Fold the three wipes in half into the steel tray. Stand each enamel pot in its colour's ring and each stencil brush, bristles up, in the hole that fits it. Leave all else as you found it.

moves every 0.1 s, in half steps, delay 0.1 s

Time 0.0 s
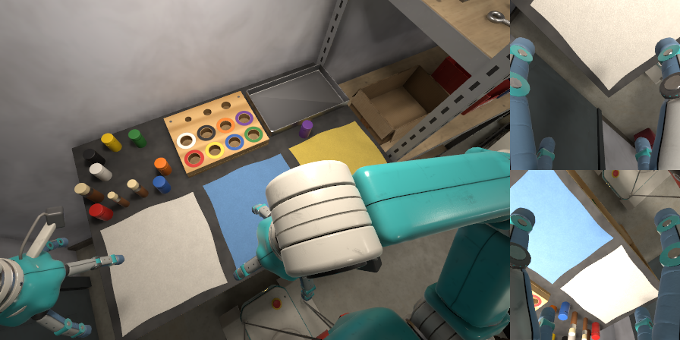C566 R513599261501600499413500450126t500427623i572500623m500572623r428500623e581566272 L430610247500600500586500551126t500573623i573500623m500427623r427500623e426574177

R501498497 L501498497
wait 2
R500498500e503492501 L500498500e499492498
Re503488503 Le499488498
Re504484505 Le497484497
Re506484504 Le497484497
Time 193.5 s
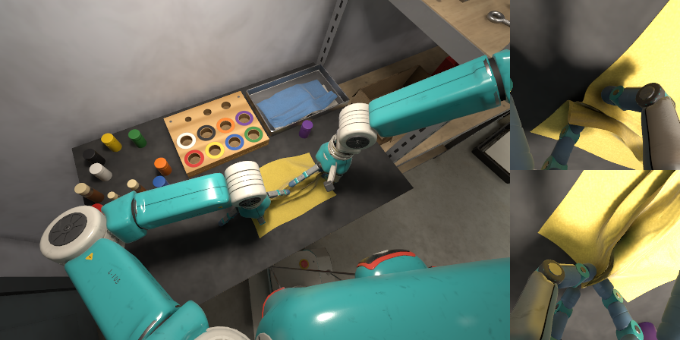C566 R552652316498600497458502591000t500492620i601500604m500506619r470500623e602546304 L505660292512599505458500591022t500518621i597500607m500482622r405500609e431611264

Lt500509504
Lm500493503
Lt500510503
L500504500497500503500t500511503m500493502
L500504500496500506500m500492503
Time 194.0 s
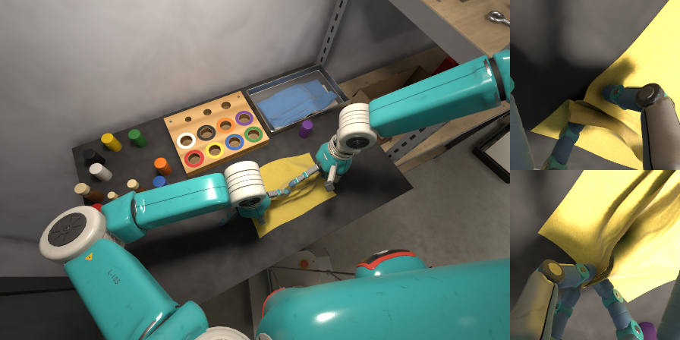C566 R552652316498600497458502591000t500492620i601500604m500506619r470500623e602546304 L505660292511599505458501591025t500519622i596500608m500480623r404500608e431611265

L500506500496500508500t500510503
L498506501496500508500t500510503
hold
Lm500492502
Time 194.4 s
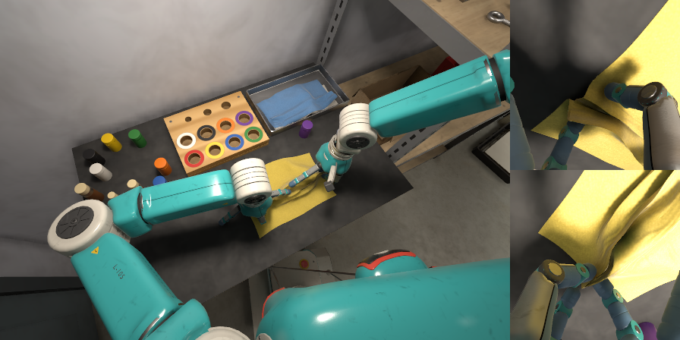C566 R552652316498600497458502591000t500492620i601500604m500506619r470500623e602546304 L505659293507600503458500591028t500521623i596500608m500480623r404500608e433610267

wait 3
Lt500500502m500501502
Lt500497501m500503501
L499506498501500502500t500496500m500504500
L499506498t500494500
Lt500497499m500503499
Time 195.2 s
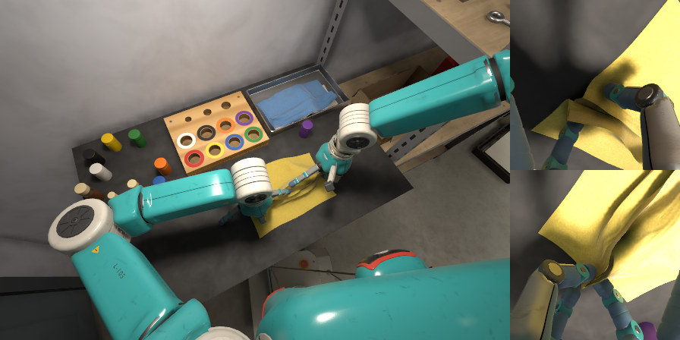C566 R552652316498600497458502591000t500492620i601500604m500506619r470500623e602546304 L505659293506600503458500591027t500520624i596500608m500479624r404500608e433610268

Lt500493497i498500501m500510496r502500502
Lt500488494i496500504m500518492r504500504
L499504496t500487493i495500504m500520490r505500504
L500502496i495500504m500513493r505500504
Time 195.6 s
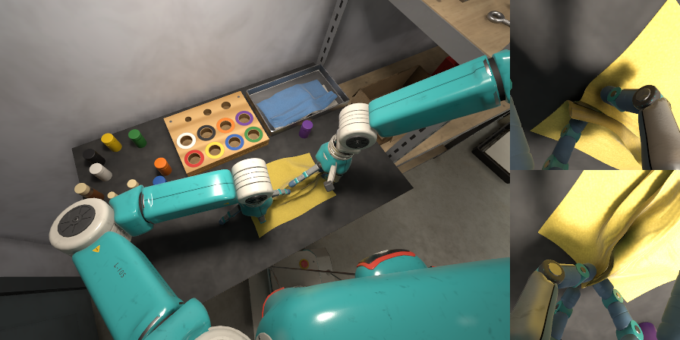C566 R552652316498600497458502591000t500492620i601500604m500506619r470500623e602546304 L504660293506600503458499591007t500511620i594500610m500490619r406500610e433611267

L501500497t500495498i495500504m500507497r505500504
L500502500i495500504r505500504
L500504500i494500504r506500504
L499506498t500495498m500507497r506500504
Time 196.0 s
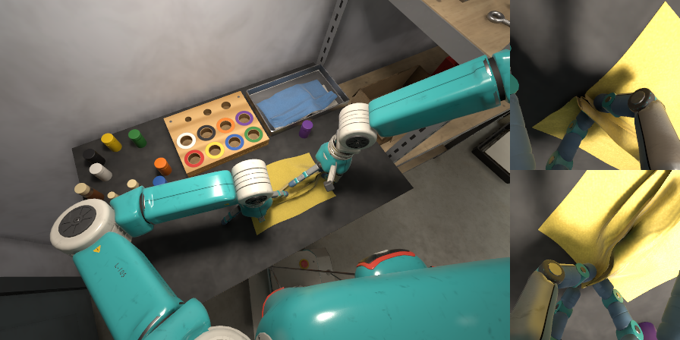C566 R552652316498600497458502591000t500492620i601500604m500506619r470500623e602546304 L504660293506600503458500591000t500508619i589500614m500494617r411500615e434611267

L501508497i494500504r506500504
Lr506500503
Lm500508497
hold
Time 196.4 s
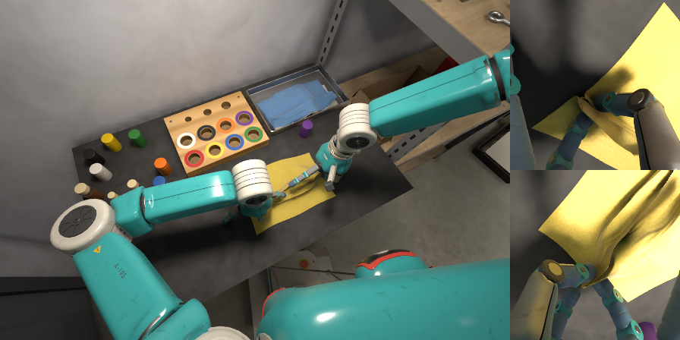C566 R552652316498600497458502591000t500492620i601500604m500506619r470500623e602546304 L504660293505600504458499591000t500508619i588500615m500494618r419500619e434611268

Lt500494498i494500504m500508496r504500502
Lr504500502
Lr504500502
L501506497m500509495
R500496500 L501500497t500494497
R500494500501500502500 L499490498
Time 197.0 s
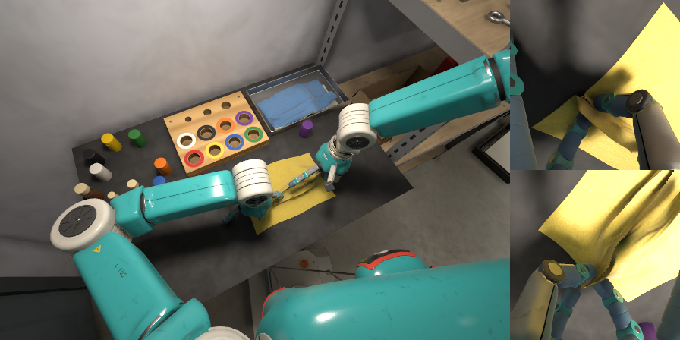C566 R552652316498600497458502591000t500492620i601500604m500506619r470500623e602546304 L504660293505600503458499591000t500507620i587500616m500494619r424500622e434611268

R499492498501500504500 L499478498501500497500
R499490496501498504500 L499466496
R499484496501498504500 L497458497502498499500i498500501
R499480496502498506500 L495456498502498499500t500493496
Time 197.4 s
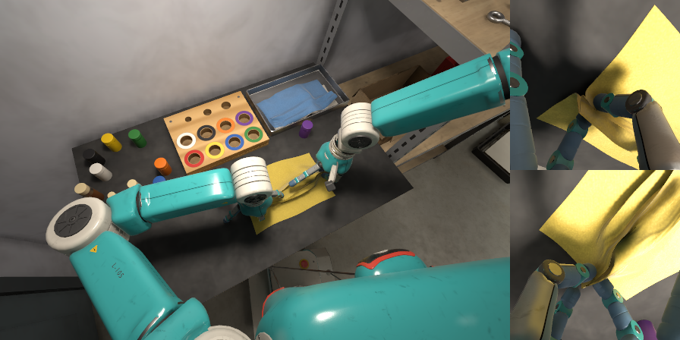C566 R552650316496600498457500590000t500492620i601500604m500506619r470500623e604545304 L504655292506600504458499591000t500507620i582500619m500494619r424500622e433608268

R497478497502500506500 L495456498504498499500
R494472496502500506500e505480490 L492456496504500499500i498500501
R491466493502500506500 L487456494504502499500
R488458492500500506500 L485456493503502497500m500510494
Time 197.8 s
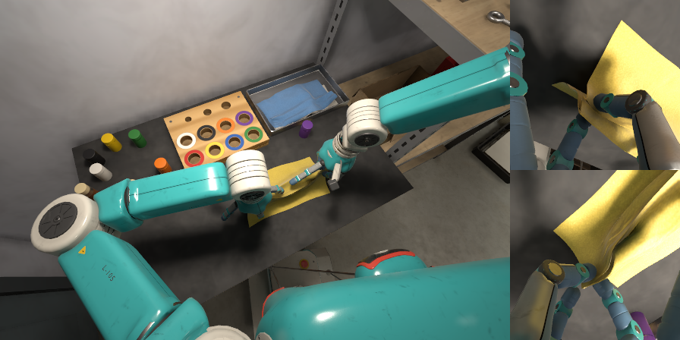C566 R551645315492600499457497590000t500492620i601500604m500506619r470500623e606540302 L503646292507600506457497590000t500507620i580500620m500494619r424500622e430602267

R486454490500500506500 L485458493505500496500i498500501
R482454492501500508500 L483458494506500498500
R479458491500500506500 L478460493504502499500
R480460492502502506500 L476464494504502499500
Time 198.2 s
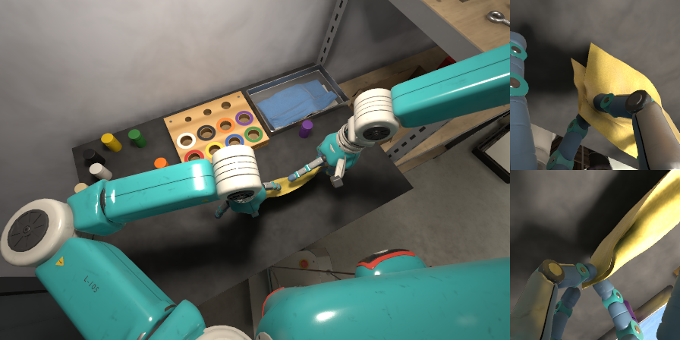C566 R546635314486599500457494590000t500492620i601500604m500506619r470500623e609536300 L498636291510599510458495591000t500507620i579500621m500494619r424500622e426595263

R476464494 L473466497506500500500i499500500
R473468495501500504500 L471468498504500500500
R473472497501500504500e487490488 L472472500504502500500i499500500
R478478500503500503500e487490488 L477478500i498500501
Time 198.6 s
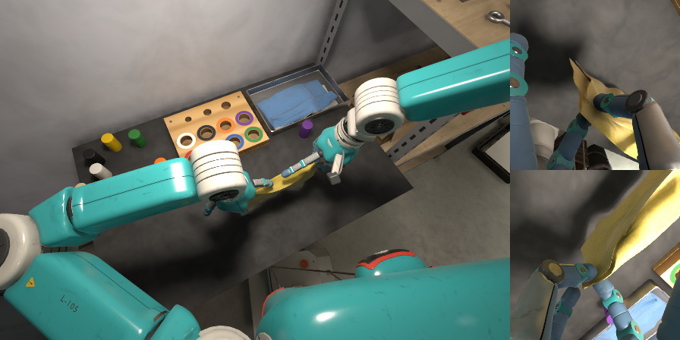C566 R541629313484599501458492591000t500492620i601500604m500506619r470500623e607533298 L493630291510599513459492591000t500507620i577500621m500494619r424500622e422589256

R482482498 L482484498
R489488498 L489490500502500499500
L494494502
hold
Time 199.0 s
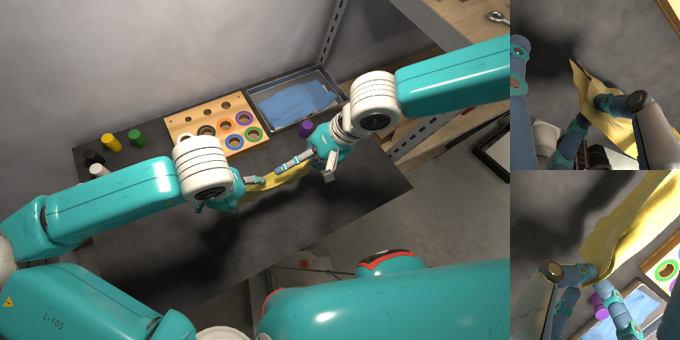C566 R538626313483598502458490590000t500492620i601500604m500506619r470500623e606533297 L489627291510598515459491591000t500507620i576500622m500494619r424500622e420587252

hold
hold
hold
hold
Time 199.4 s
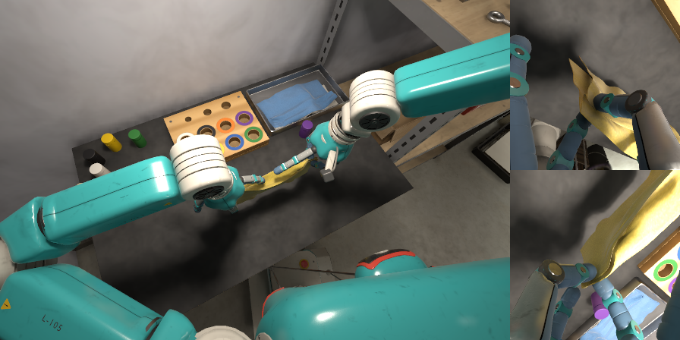C566 R538626313483598502458490590000t500492620i601500604m500506619r470500623e606533297 L489627291510598515459491591000t500507620i575500622m500494619r424500622e420587252

hold
hold
hold
hold
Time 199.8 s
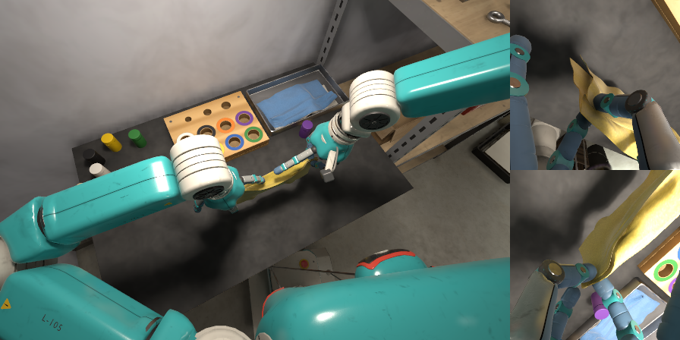C566 R538626313483598502458490590000t500492620i601500604m500506619r470500623e606533297 L489627291510598515459491591000t500507620i575500622m500494619r424500622e420587253

hold
Li499500500r498500499
Lr492500496
Li492500503
Li492500503r493500496
Li492500503r493500495
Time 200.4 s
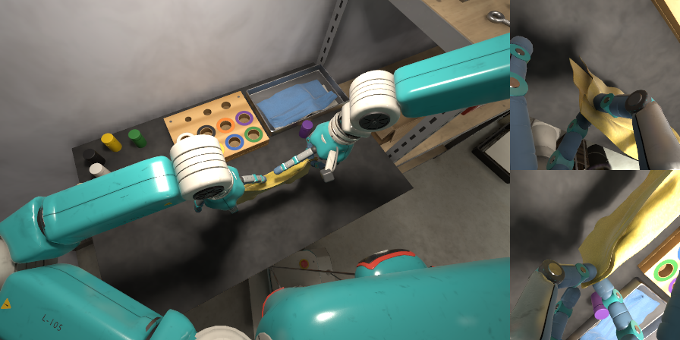C566 R538626313483598502458490590000t500492620i601500604m500506619r470500623e606533297 L489627291510598515459491591000t500507620i572500623m500494619r418500619e420587253

Li492500502r493500495
Li492500502r493500495
Li492500502r493500495
Li492500502r493500495
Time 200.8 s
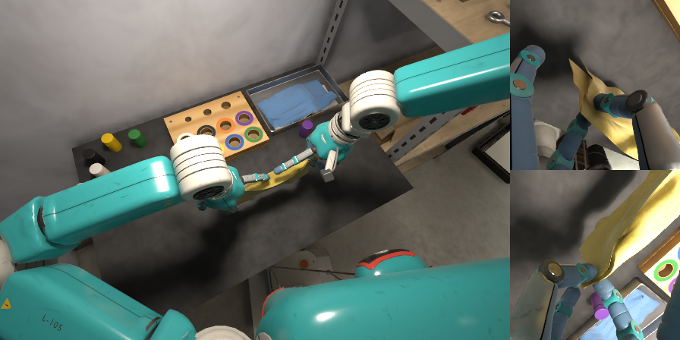C566 R538626313483598502458490590000t500492620i601500604m500506619r470500623e606533297 L489627291510598515459491591000t500507620i562500626m500494619r410500614e420587253

Li492500501r494500495
Li492500501
Li492500501r498500498
Li492500501r497500497
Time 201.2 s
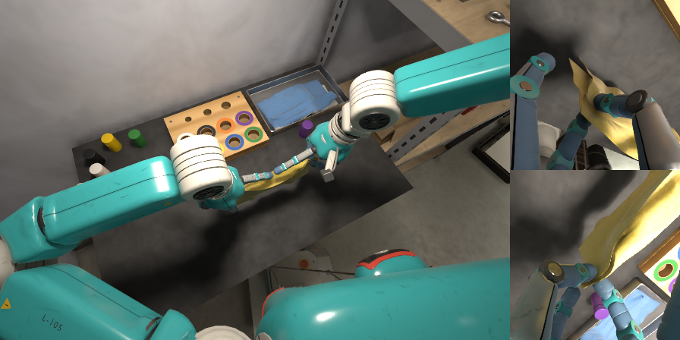C566 R538626313483598502458490590000t500492620i601500604m500506619r470500623e606533297 L489627291510598515459491591000t500507620i553500628m500494619r404500609e420587253

Rr504500500 Li492500501
Li492500500
Rr504500500 Li492500500
Rr504500500 Li492500500
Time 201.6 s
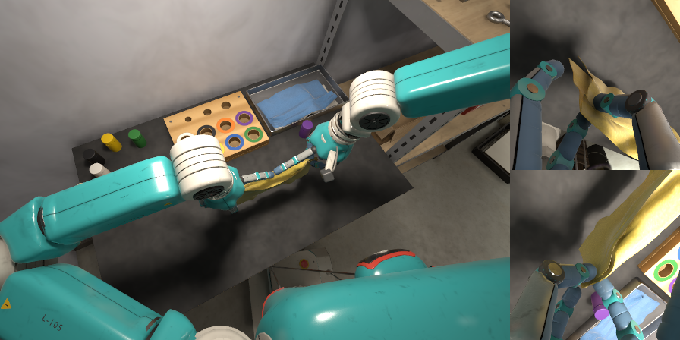C566 R538626313483598502458490590000t500492620i601500604m500506619r473500623e606533297 L489627291510598515459491591000t500507620i544500629m500494619r402500606e420587253

Rr505500500 Li492500500
Li492500499
Li492500499
Li492500499
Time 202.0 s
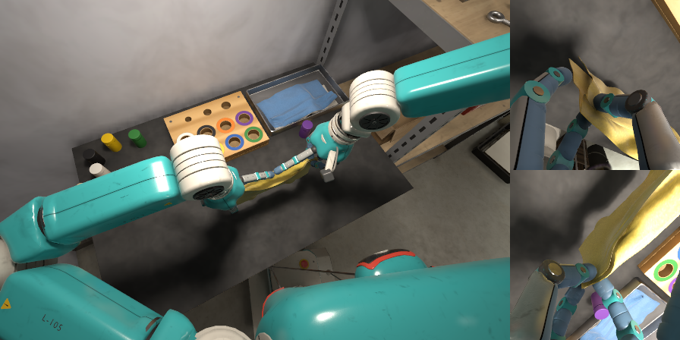C566 R538626313483598502458490590000t500492620i601500604m500506619r478500624e606533297 L489627291510598515459491591000t500507620i534500628m500494619r401500606e420587253

Li493500499
hold
Li497500499
Li498500499
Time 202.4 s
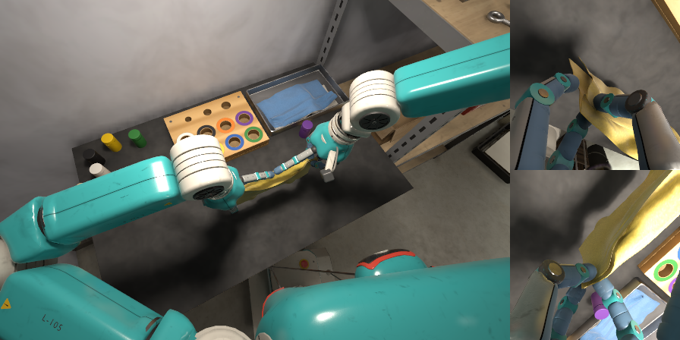C566 R538626313483598502458490590000t500492620i601500604m500506619r478500623e606533297 L489627291510598515459491591000t500507620i527500626m500494619r401500606e420587253

Li498500499
Li498500499
Re513518519 Li498500499
Re529538538 Li498500499
R500498500e535550547 Li498500499
R500496500e534556545 Li498500499
